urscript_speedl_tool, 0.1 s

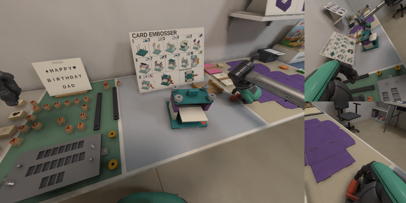R 474 369 397, 23 84 50, 79 13 -59, 37, tips 15 11 125, 16 82 125, 6 43 74, -10 40 66, -21 39 60. L -303 144 130, 13 99 8, -80 15 -58, 33, tips 16 -23 124, 23 -71 126, 6 -70 125, -10 -40 66, -21 -39 60. Base. Head 0 32. Camera 387, 0 72 69, 100 0 0

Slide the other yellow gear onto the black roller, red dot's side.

speedl(in_tool([-0.002, 0.000, 0.003, 0.04, -0.02, -0.01]), a=5) # right
rq_move(157) # right
set_thumb([0.000, 0.000, 0.000]) # right
set_index([0.000, 0.000, 0.000]) # right
set_middle([0.000, 0.000, 0.000]) # right
set_ring([0.000, 0.000, 0.000]) # right
set_little([0.000, 0.000, 0.000]) # right
speedl(in_tool([0.000, 0.000, 0.000, 0.00, 0.00, 0.00]), a=5) # left
rq_move(168) # left
set_thumb([0.000, 0.000, 0.000]) # left
set_index([0.000, 0.000, 0.000]) # left
set_middle([0.000, 0.000, 0.000]) # left
set_ring([0.000, 0.000, 0.000]) # left
set_little([0.000, 0.000, 0.000]) # left
set_base([0.000, 0.000, 0.00])
set_head([0.00, 0.00])
